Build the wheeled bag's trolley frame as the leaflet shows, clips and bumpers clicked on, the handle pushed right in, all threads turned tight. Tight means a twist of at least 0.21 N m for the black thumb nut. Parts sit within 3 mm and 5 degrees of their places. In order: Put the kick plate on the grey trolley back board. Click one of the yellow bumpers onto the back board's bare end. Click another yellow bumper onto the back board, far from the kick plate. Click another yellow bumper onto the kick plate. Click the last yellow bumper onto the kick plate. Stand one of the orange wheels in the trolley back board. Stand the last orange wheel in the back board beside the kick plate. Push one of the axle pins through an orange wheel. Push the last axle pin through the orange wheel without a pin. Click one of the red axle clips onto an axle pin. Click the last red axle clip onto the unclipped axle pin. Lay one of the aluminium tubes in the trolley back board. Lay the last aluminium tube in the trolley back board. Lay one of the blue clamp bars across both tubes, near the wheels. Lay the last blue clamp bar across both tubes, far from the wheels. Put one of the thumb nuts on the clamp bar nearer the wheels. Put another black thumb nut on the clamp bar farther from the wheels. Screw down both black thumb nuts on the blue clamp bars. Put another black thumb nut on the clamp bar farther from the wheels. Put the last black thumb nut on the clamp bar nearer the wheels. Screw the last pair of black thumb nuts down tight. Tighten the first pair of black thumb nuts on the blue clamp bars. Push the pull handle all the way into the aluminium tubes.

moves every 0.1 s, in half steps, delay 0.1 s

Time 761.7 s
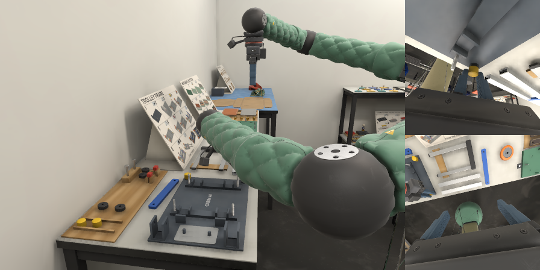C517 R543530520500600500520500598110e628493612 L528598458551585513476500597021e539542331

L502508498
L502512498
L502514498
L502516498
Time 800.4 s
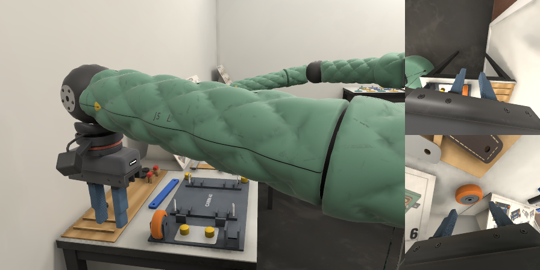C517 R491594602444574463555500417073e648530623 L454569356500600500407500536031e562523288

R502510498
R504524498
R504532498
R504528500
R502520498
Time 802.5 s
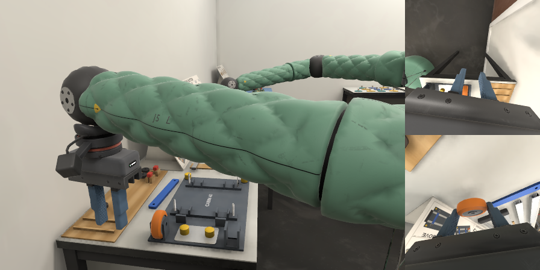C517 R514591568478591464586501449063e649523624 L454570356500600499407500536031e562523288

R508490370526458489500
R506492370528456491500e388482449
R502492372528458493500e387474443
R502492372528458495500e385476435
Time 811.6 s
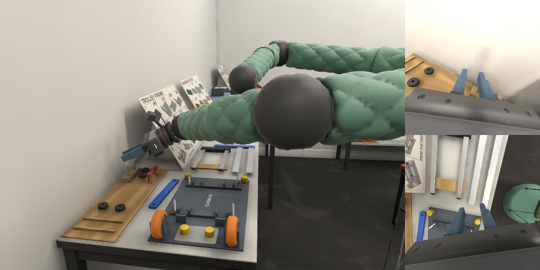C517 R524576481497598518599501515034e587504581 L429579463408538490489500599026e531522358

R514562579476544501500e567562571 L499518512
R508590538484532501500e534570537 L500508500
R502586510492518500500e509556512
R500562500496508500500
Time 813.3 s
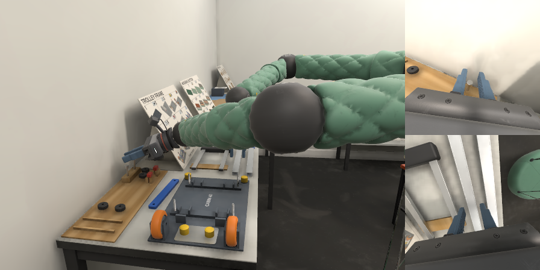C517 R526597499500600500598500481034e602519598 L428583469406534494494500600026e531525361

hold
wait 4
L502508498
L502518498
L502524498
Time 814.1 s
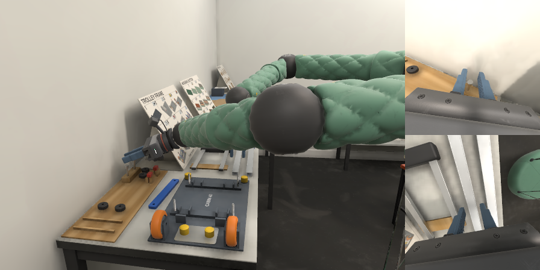C517 R526597499500600500598500481034e602519598 L428584469406534494494500600026e531526362

L502520498
L502516498e499518520
L502508498500498500474e501512518
L502500498e501510516
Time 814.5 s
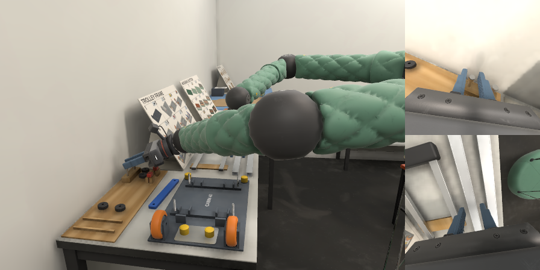C517 R526597499500600500598500481034e602519598 L428588469406534494494500600026e531528362

hold
hold
L502496498
L502480498
L504462496500500498500
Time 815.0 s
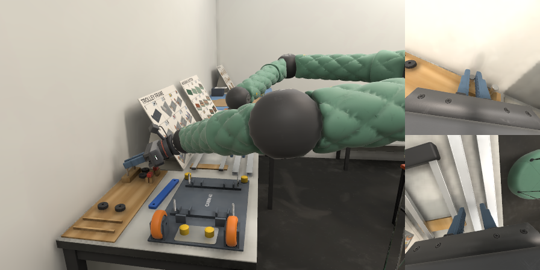C517 R526597499500600500598500481034e602519598 L428588469406534493493500600013e531528363

L505448484502502490500
L510454464501504478500
R502496496 L515476431502508454500
L526508407501510434500
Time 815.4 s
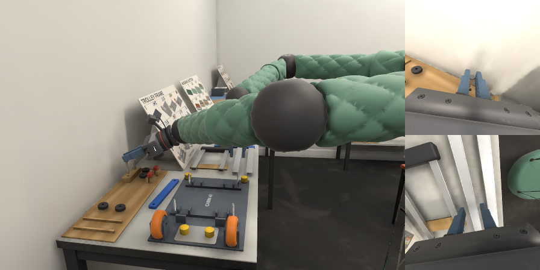C517 R526597499500600500598500481034e602519597 L429580464410544495495501600013e532521353

L529520395501512422500
Re492510494 L535522392500514418500e515504435
L537518394498514416500
L539518390496514416500
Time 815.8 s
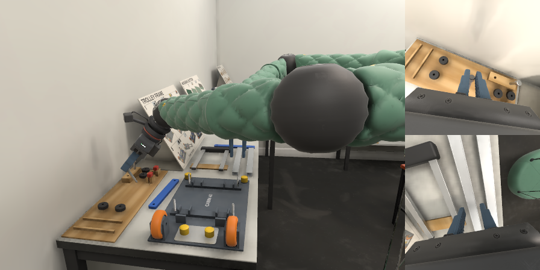C517 R526596499500600500598500481034e602519598 L435584446440580501503501600013e535518339

L541514388492514414500
L545510384490514414500
L543506388488514418500
L541506390489512424500
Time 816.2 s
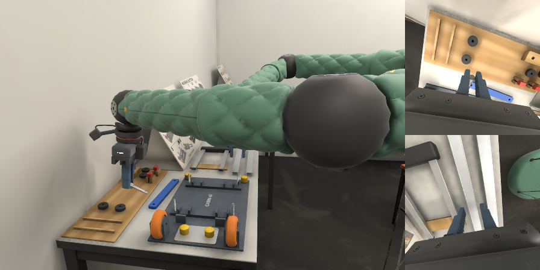C517 R526597499500600500598500481034e602519598 L442587423494600500513501599013e537520334

L530512419492508446500e484524551
L520520449493506470500
L509516476495504488500
L506508492498500496500
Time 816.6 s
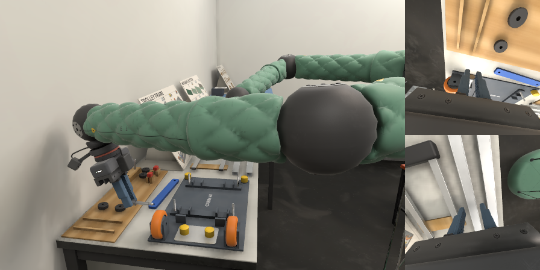C517 R526597499500600500598500481034e602520598 L448591405533594493520500598013e536523337

hold
hold
hold
hold
hold
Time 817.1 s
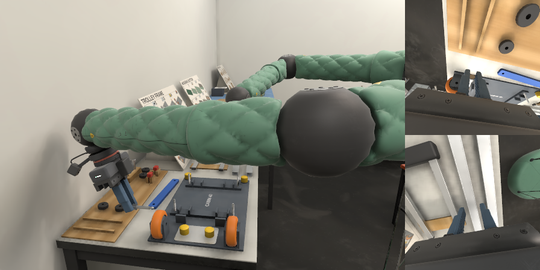C517 R526597499500600500598500481034e602520598 L449592405534594493520500598013e535524338

L502496502
hold
L502498502
hold
hold
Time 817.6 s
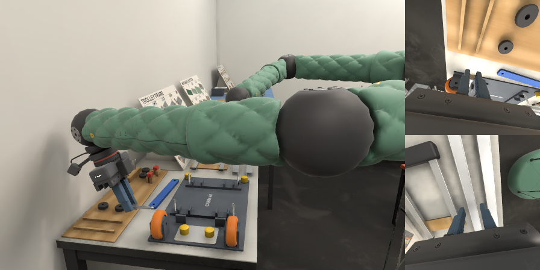C517 R526597499500600500598500481034e602520598 L448592405534594493520500598013e535524338

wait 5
L499504480
L496512462500502500500
L494516456
L497512466
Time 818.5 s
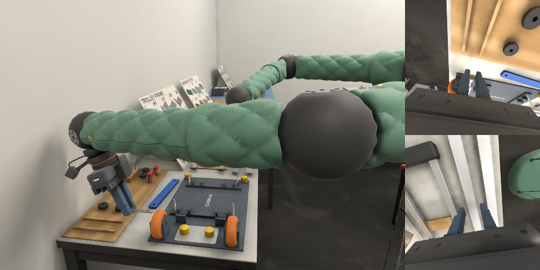C517 R526597499500600500598500481034e602520598 L448593401534594493520500598013e536525336

L501506478
L505500488
L512498493
L518496495e498504508
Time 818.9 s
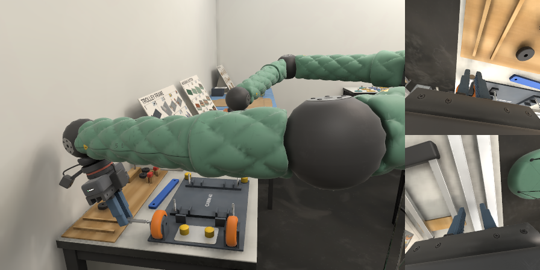C517 R526597499500600500598500481034e602520598 L447596396534594493521500598013e537526334

L522496495e496504506
Re492502494 L522494495e496504506
L522498495
L520494495
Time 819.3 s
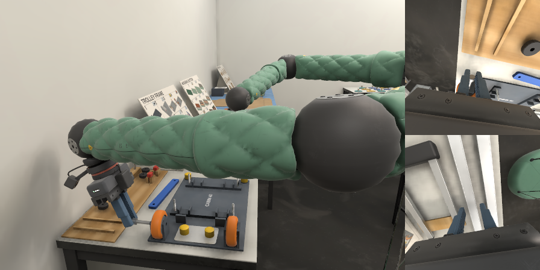C517 R526597499500600500598500481034e602519598 L451596395534594493520500598013e538525329

L516498495
L508496500
hold
hold
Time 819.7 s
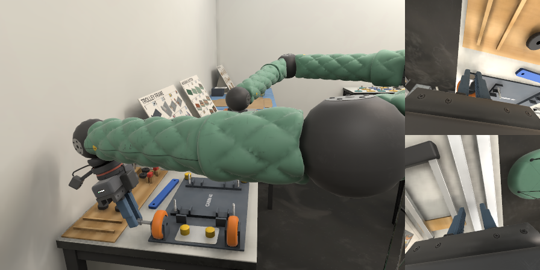C517 R526597499500600500598500481034e602519598 L453595395534594493520500598013e539525327

hold
hold
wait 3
L516498497
L528498495
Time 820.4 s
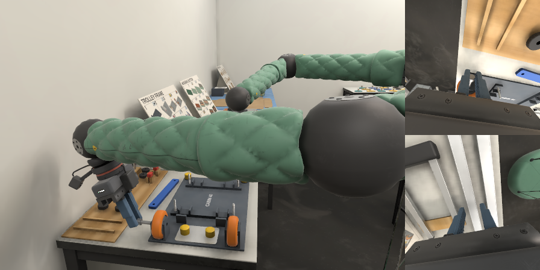C517 R526597499500600500598500481034e602519598 L453596395534594493520500598013e539525327

L534498493
L532496495
L524496497
L516496497
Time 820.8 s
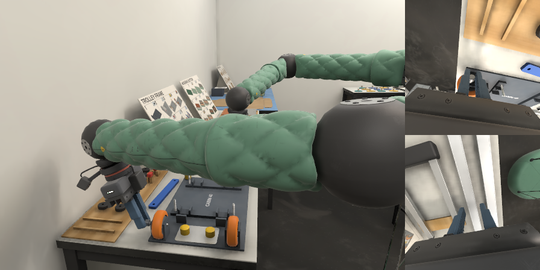C517 R526596499500600500598500481034e602519598 L459596394534594493521500598013e541525321

L512496497
hold
L506496502
hold
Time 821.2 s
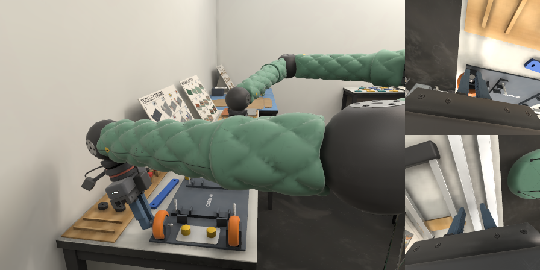C517 R526597499500600500598500481034e602519598 L461596393534594493520500598013e542525319

hold
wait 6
L504496500500500500513
hold
hold
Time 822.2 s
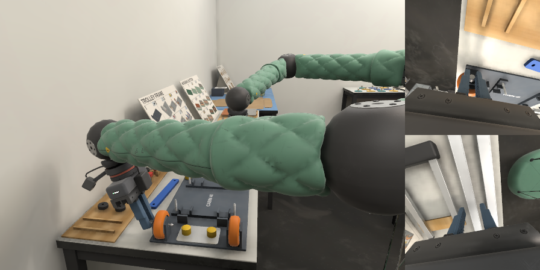C517 R526597499500600500598500481034e602519598 L461596393534594493521500598013e542525319

hold
hold
hold
L496488504
L484468509500498500500e484492539
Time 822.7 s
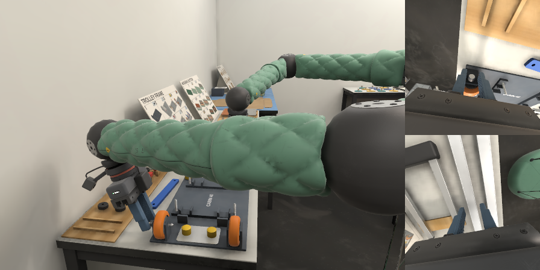C517 R526597499500600500598500481034e602519598 L461596393534594493520500598026e542525319

L475454529500486496500e475490561
L473458565499464488500e464498594
L476476595499444480500
L477476611501430478500
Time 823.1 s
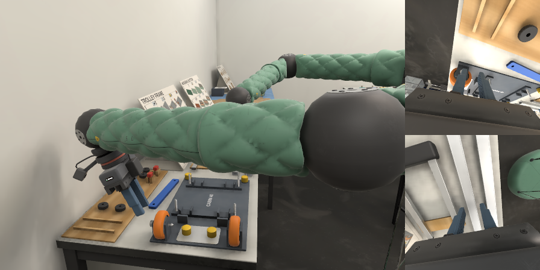C517 R526597499500600500598500481034e602519598 L456589402540592499504499600026e539523327

L481484609503426476500
L483488603507426478500e480536587
L483488605511426479500e483532573
L479486605515424481500
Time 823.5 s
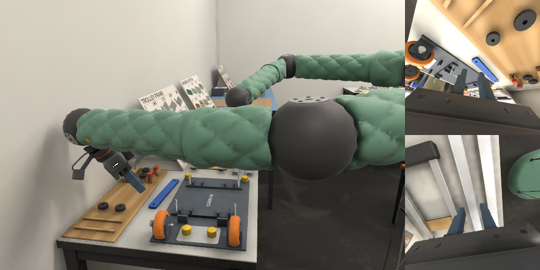C517 R526597499500600500598500481034e602519598 L451586424549583526453500588026e534528343

L475486607517424481500
L471486605519424483500e499542528
L471486607521424487500e501538514
L469486603524424491500e504536500
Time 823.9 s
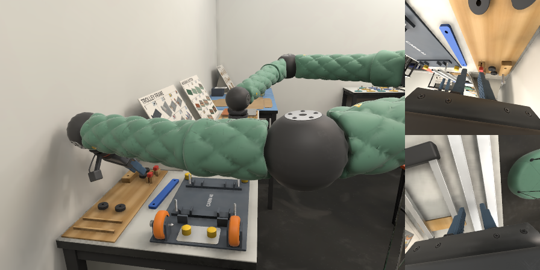C517 R526597499500600500598500481034e602519598 L445584447536573559414501552026e534534347

L466484602526424495500e506538496
L462486602526422499500e504532498
L462482600526426501500e500518508
L464484598524432503500
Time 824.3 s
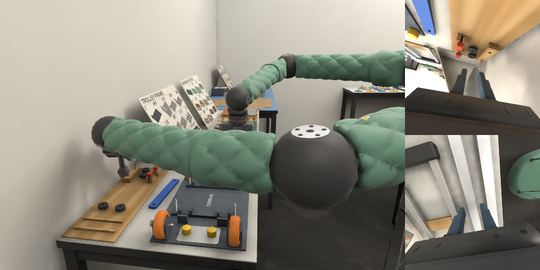C517 R526597499500600500598500481034e602519598 L437581468501560580400501501026e535538343

L470490583518446505500
L483506559510466506500
L491514530504484504500
L498510508
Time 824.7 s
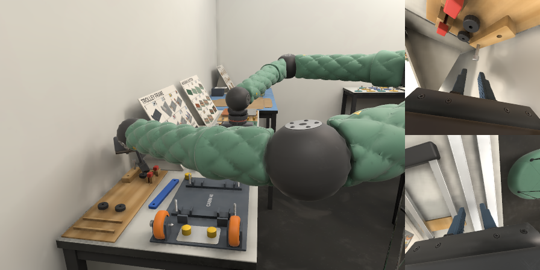C517 R526597499500600500598500481034e602519598 L432582483474551582405501469026e534537346

L502502500
hold
hold
hold
hold
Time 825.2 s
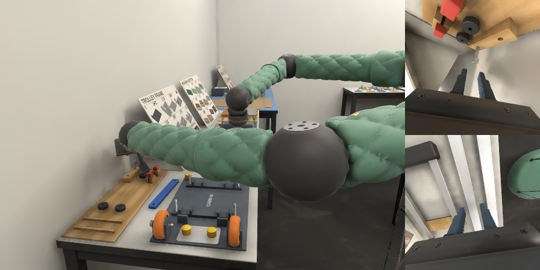C517 R526597499500600500598500481034e602519598 L432583484473551582405500468026e534538347

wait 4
L502506498502500502500
L502516498
L504524498
L504520500
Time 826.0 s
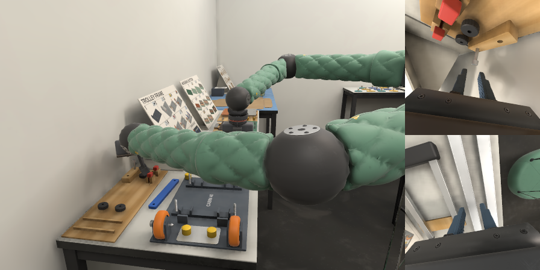C517 R526597499500600500598500481034e602519598 L432585484472550582405500468026e534540347

L502514500
L502506498500498500474
L502500498
hold
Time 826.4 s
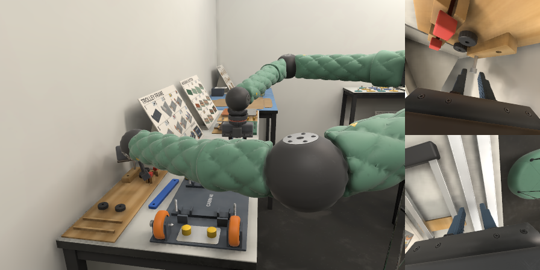C517 R526597499500600500598500481034e602519598 L432589484472550582405500468026e535543348

hold
hold
hold
L502492498e497510522
L502476498e497498518
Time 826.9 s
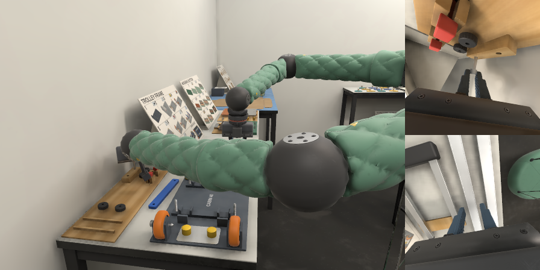C517 R526597499500600500598500481034e602519598 L432589484472550582405500467014e535543347

L506456496500502500500e495488514
L519436485496506500500
L539430470490514498500
L570452443480528495500e508468460
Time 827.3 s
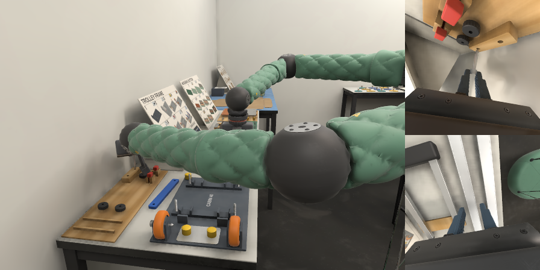C517 R526597499500600500598500481034e602519598 L434580482474551582405500470014e535534343

L597484420470542493500e510472454
L610502403460552496500e510472456
L612506403456558498500e509468468
L612506403454562502500e507464476
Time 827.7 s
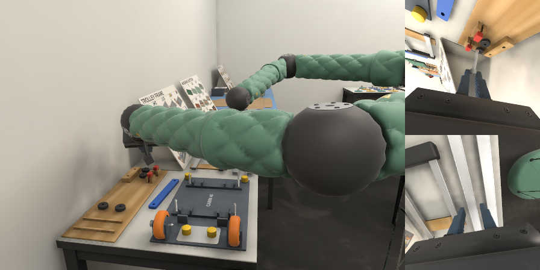C517 R526596499500600500598500481034e602519598 L450577469495566575400499494014e537528332

Re492502492 L608504403454562506500e509460476
L606504399454562512500e511456473
L605504395457562516500e516456465
L602500397459560520500e518458463
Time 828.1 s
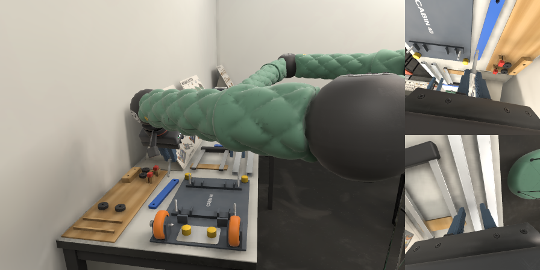C517 R526597499500600500598500481034e602519598 L475579446518588543409498541014e542515320

L598502398461560524500e522460459
L598500400463562530500e528460453
L596500402467562533500e535466442
L594498402472560535500e543474434
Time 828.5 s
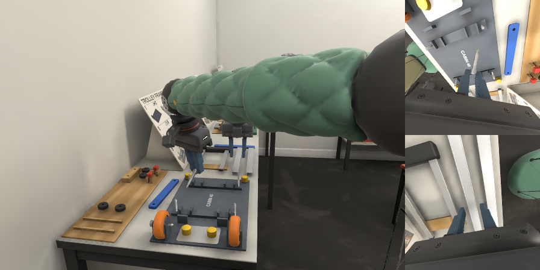C517 R526597499500600500598500481034e602519597 L492579428514598515430498572014e548507310

L592498404476560537500e551482426
L590498408480560539500e560490417
L590498410484560543500e574502405
L590498412490560544500e591516392
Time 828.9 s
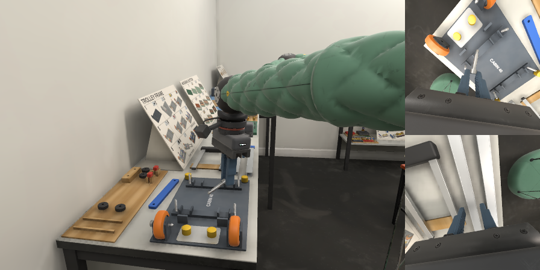C517 R526596499500600500598500481034e602519597 L510579409489599497467499594014e560502293

L588502418494560544500
L575526431498552538500
L558552449501542530500
L533558475503524518500
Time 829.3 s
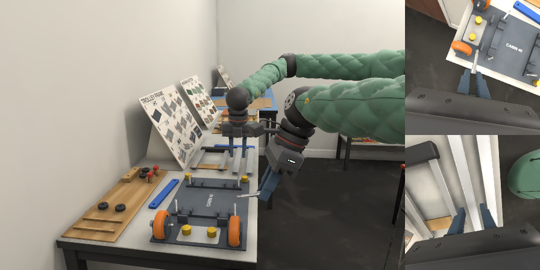C517 R526596498500600500598500481034e602519597 L529583391457590505511500599014e586511266

L514548491500510508500
L504530502
L502510504500500500500
hold
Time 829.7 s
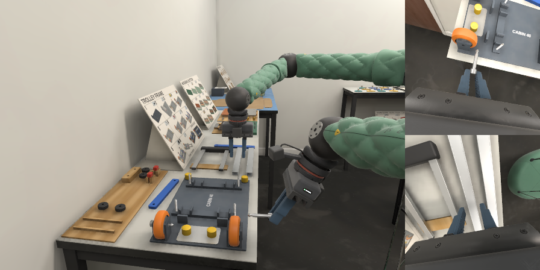C517 R526597499500600500598500481034e602519597 L532592389452587509519500598014e588515265

hold
L502496500
hold
hold
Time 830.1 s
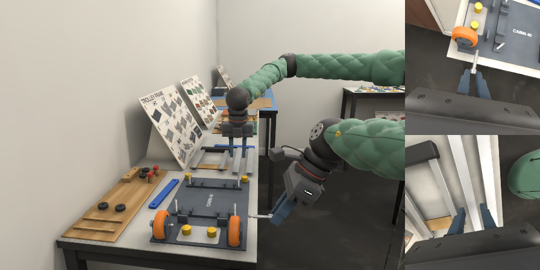C517 R526596498500600500598500481034e602519597 L532592388452587509519500598014e588515264

hold
hold
hold
L499506482
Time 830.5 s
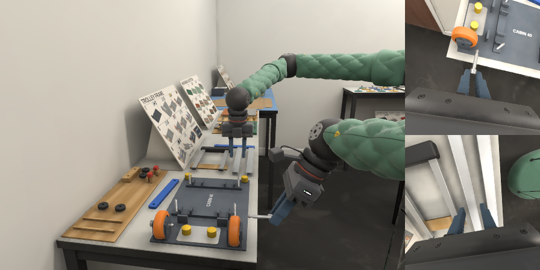C517 R526597498500600500598500481034e602519597 L532592388452587509519500598014e588515264

L495514466
L494516460
L497512468
L495506480
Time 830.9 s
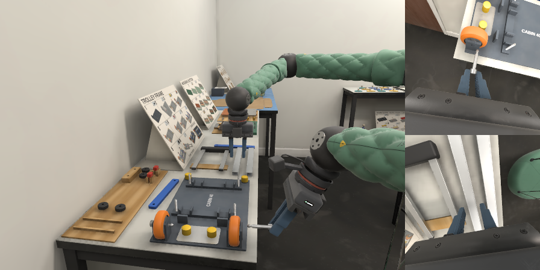C517 R526596498500600500598500481034e602519597 L530595382452587509519500598014e593517261

L494502490e498492500
L492498498e488494509
L488496503e484498511
L486496505e481498513
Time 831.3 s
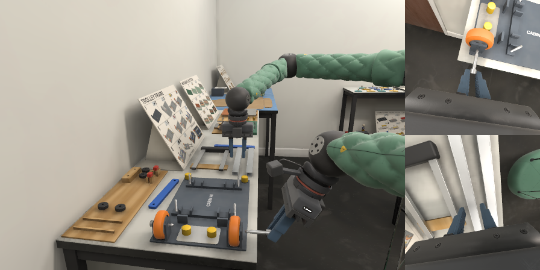C517 R526597499500600500598500481034e602519597 L529596380452587509519500598014e595517260

L482496505
L482496505
L484496503
L490496502
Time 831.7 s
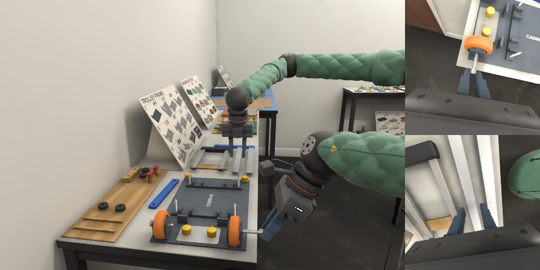C517 R526597498500600500598500481034e602519597 L525596381452587509519500598014e593516261

hold
hold
hold
hold
hold
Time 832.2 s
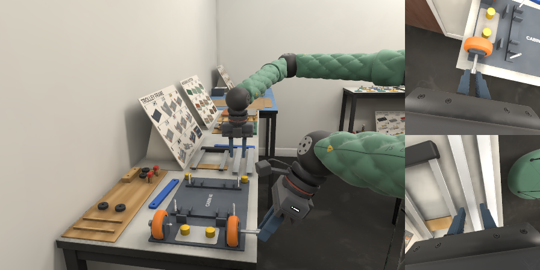C517 R526597498500600500598500481034e602519597 L524596381452587509519500598014e593516261

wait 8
L502496502500502500500
L502498502
L500500500
L498500502
